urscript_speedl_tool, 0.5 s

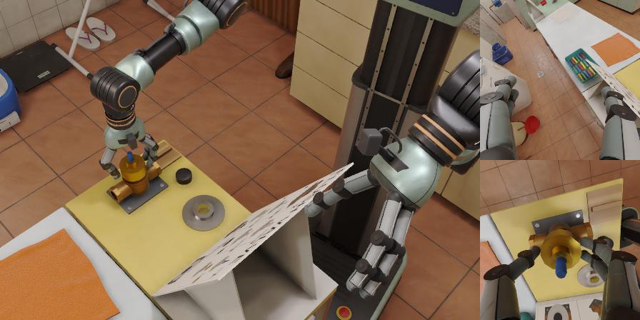R -233 945 775, 0 100 0, 83 0 56, 61, tips 0 -39 146, 12 39 147, -12 38 147. L 124 552 338, -63 66 -41, -25 34 91, 126, tips 0 75 145, 12 -74 147, -12 -74 147. Base. Camera 1036, 1 77 64, 100 -1 0

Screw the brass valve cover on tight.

speedl(in_tool([0.000, 0.000, -0.001, 0.00, 0.00, -0.04]), a=5) # right
rq_move(152) # right
set_thumb([0.000, 0.009, 0.000]) # right
set_index([0.000, -0.010, 0.000]) # right
set_middle([0.000, -0.010, 0.000]) # right
speedl(in_tool([0.000, 0.000, 0.000, 0.00, 0.00, 0.00]), a=5) # left
rq_move(0) # left
set_thumb([0.000, 0.000, 0.000]) # left
set_index([0.000, 0.000, 0.000]) # left
set_middle([0.000, 0.000, 0.000]) # left
set_base([0.000, 0.000, 0.000])
